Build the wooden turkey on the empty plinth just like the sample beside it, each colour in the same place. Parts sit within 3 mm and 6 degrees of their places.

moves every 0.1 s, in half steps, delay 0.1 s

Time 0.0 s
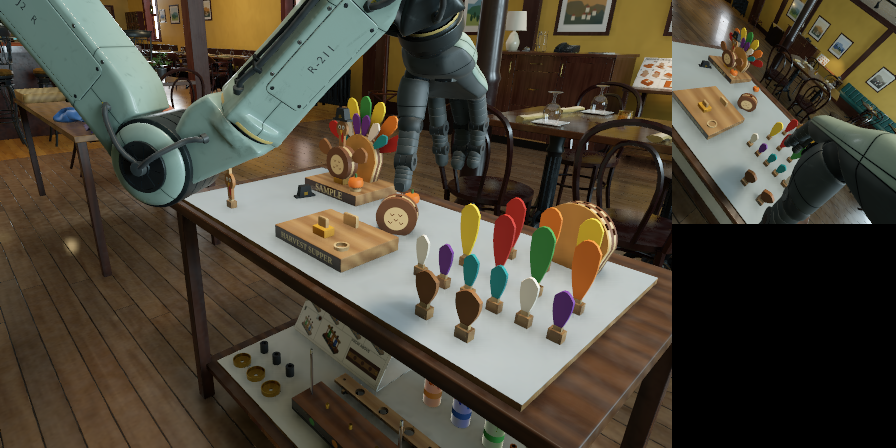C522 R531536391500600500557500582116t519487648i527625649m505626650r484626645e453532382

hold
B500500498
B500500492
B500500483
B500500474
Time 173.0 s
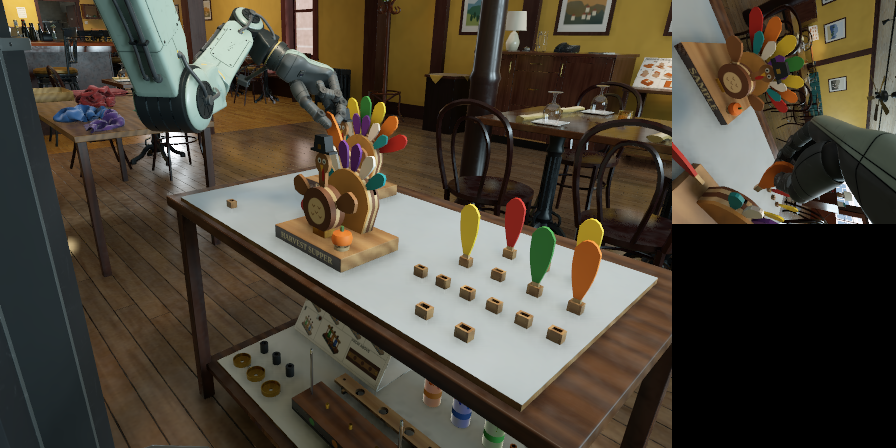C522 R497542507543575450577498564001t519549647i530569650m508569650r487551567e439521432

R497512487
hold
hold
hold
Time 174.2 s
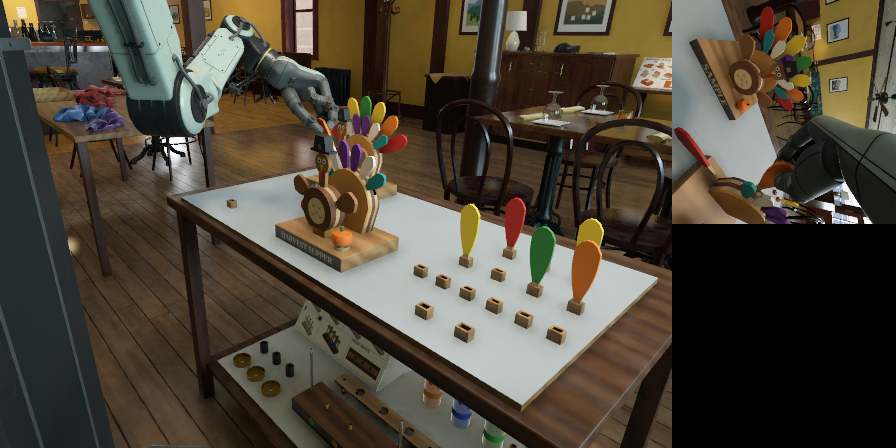C522 R494545504543574448577500564001t519549647i530569650m508569650r487551567e437523430

hold
hold
R500502498500500502500
R501504494t500514495
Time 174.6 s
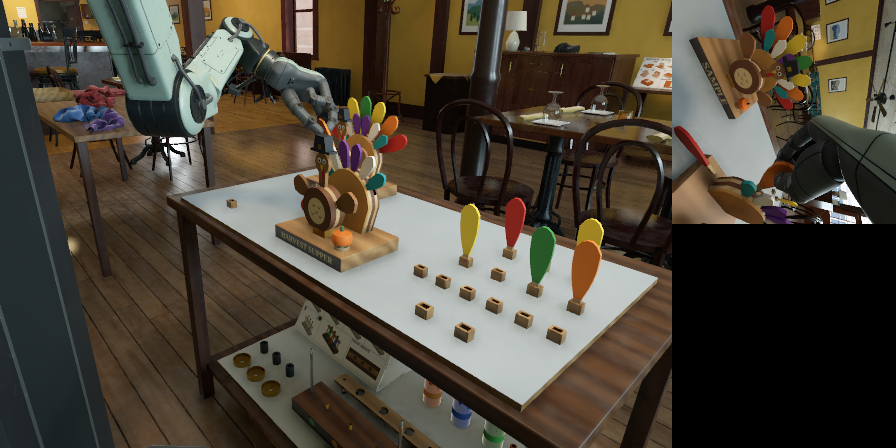C522 R494545504544573448577499564001t519549647i530569650m508569650r487551567e437523430

R504506493
R503508495
R503508495
R505506495
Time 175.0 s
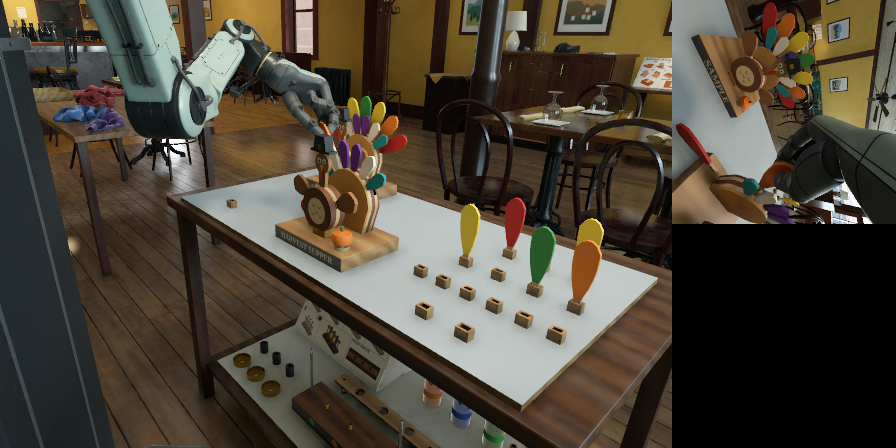C522 R494547503543573448577500564001t519549648i530569650m508569650r487551567e437523429

R505506495
R503506495
R503508495
R505508495
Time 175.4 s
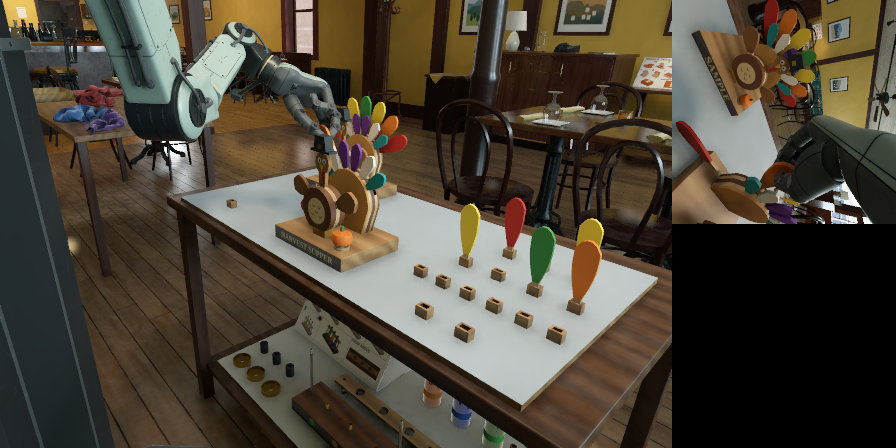C522 R495548502543573448577500564001t519549648i530569650m508569650r487551567e437524427

R506508493
R503506495
R503506495
R503506495
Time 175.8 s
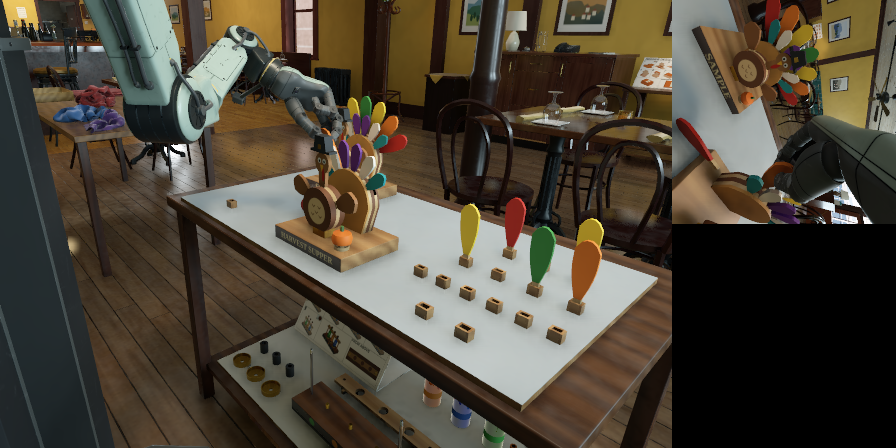C522 R496550501543573448577500564001t519549648i530569650m508569650r487551567e438524426

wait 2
R500500500t501511497i499493498m500493497
Rt500504499i500498499m500498499
Rt500500499i500501500m500501500
R500500500t500500499
Rt500499500i500501500m500501500
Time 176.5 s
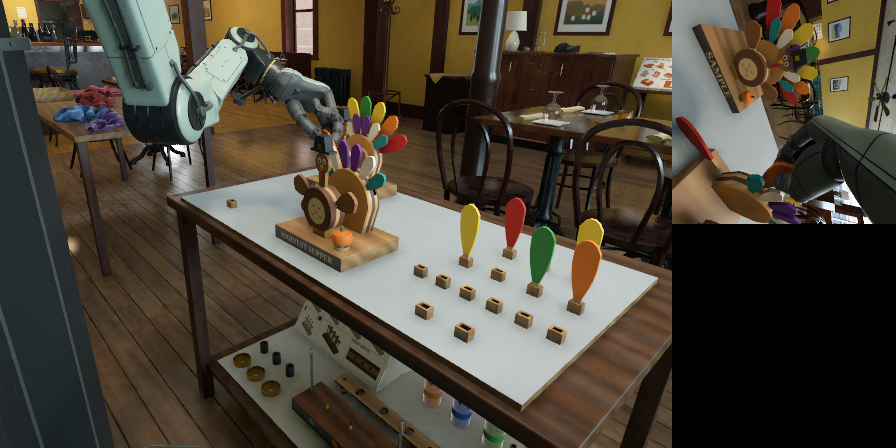C522 R496550500543573448577500564003t519548648i531570650m508570650r487551567e438525425

Ri500501500
Rt500497500i500503500m500503500
R500498500t500491500i500507500m500506500r500499504
R495492505t500490500i500507500m500507500r500498506
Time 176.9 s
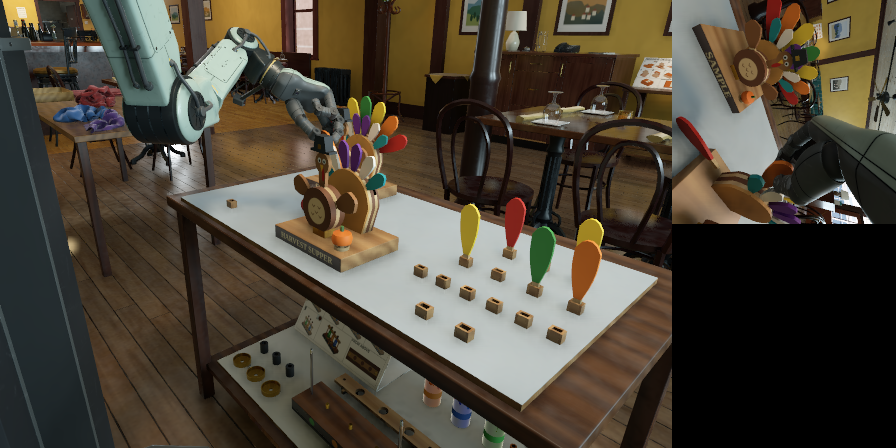C522 R496550500543573448577500564008t519545648i530572650m508572650r487551567e438525425

R489482512t501492501i500504500m500504500r500499506
R483468523r500499507
R477456530r500499506
R485448523503500503500t500499500r500499505
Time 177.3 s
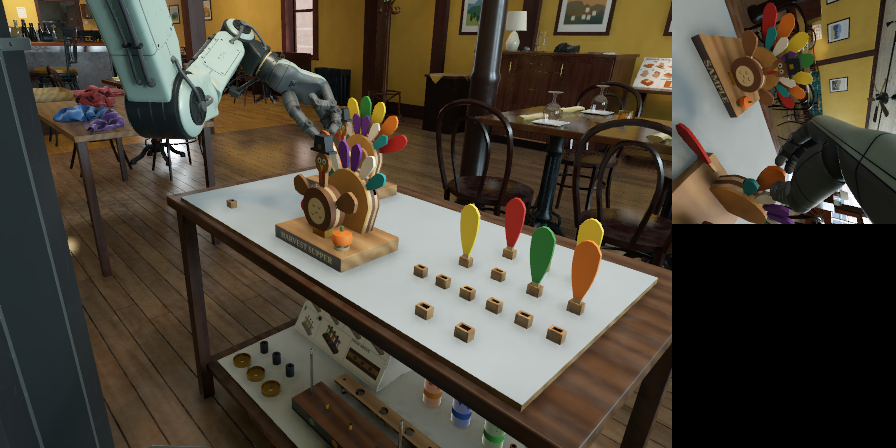C522 R494545504543573448577500564023t519535649i530578650m508577650r487549576e437523429

R500448510507500506500
R533460481510500508500
R564476453513500513500
R580492434515500516500
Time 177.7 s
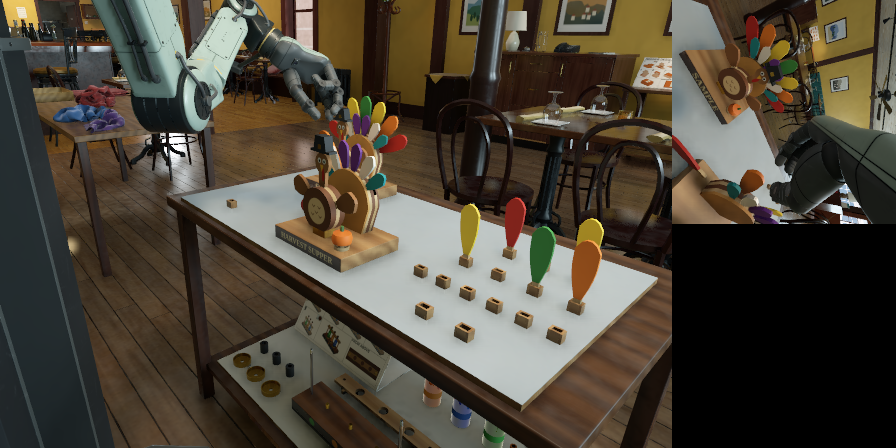C522 R497535503540579453577500564024t519535649i530578650m508577650r487548579e439522432

R585502429517500514500
R585510429517500514500
R585514429517500514500
R583522430517500514500
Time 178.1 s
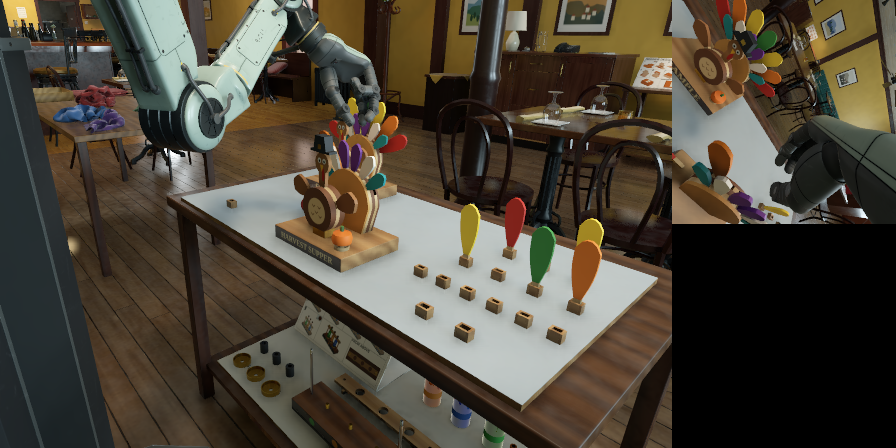C522 R515537488529589464576501564024t519535649i530578650m508577650r487548579e446526420

R583530432517500514500
R580536434518500512500
R578538435518500512500
R578538435516500512500
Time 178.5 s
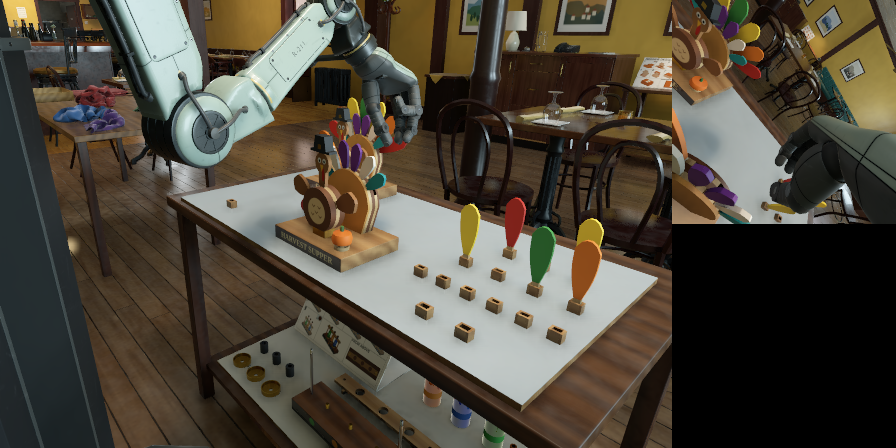C522 R533544474519595477576501565024t519535649i530578650m508577650r487548579e451528409

R580538434515500514500
R581540432517500514500
R581538432518500512500
R578540435516500512500
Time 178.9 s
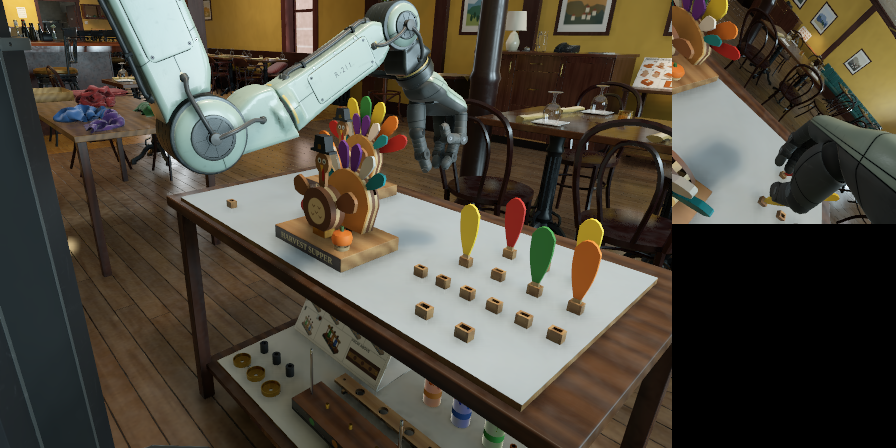C522 R551553459508599489576501565024t519535649i530578650m508577650r487548579e457528402

R572542442514500511500
R553548456510500508500
R530552474507502504500
R513556488
